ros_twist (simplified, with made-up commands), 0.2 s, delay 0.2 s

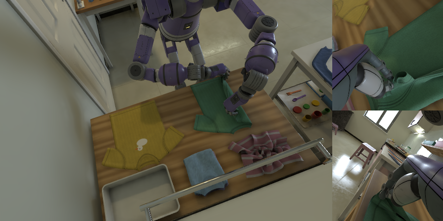R 381 71 34, 0 46 -89, 0 89 46, 0, tips 14 55 118, 22 43 121, 3 60 127, -12 49 122. L 608 14 60, 0 33 -94, 0 94 33, 0, tips 16 -47 122, 23 -58 127, 3 -51 124, -12 -48 122. Base. Camera 966 -359 872, -50 6 -86, 31 94 -11

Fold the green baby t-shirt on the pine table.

right_twist: {linear: {x: 0.000, y: 0.016, z: 0.007}, angular: {x: -0.15, y: 0.00, z: 0.00}}
right_gripper: {position: 0.000}
right_thumb: {thumb_x: 0.000, thumb_y: 0.000, thumb_z: 0.000}
right_index: {index_x: 0.000, index_y: 0.000, index_z: 0.000}
right_middle: {middle_x: 0.000, middle_y: 0.000, middle_z: 0.000}
right_ring: {ring_x: 0.000, ring_y: 0.000, ring_z: 0.000}
left_twist: {linear: {x: 0.001, y: 0.066, z: 0.056}, angular: {x: -0.19, y: -0.01, z: 0.00}}
left_gripper: {position: 0.000}
left_thumb: {thumb_x: 0.000, thumb_y: 0.000, thumb_z: 0.000}
left_index: {index_x: 0.000, index_y: 0.000, index_z: 0.000}
left_middle: {middle_x: 0.000, middle_y: 0.000, middle_z: 0.000}
left_ring: {ring_x: 0.000, ring_y: 0.000, ring_z: 0.000}
cmd_vel: {linear: {x: 0.000, y: 0.000}, angular: {z: 0.00}}
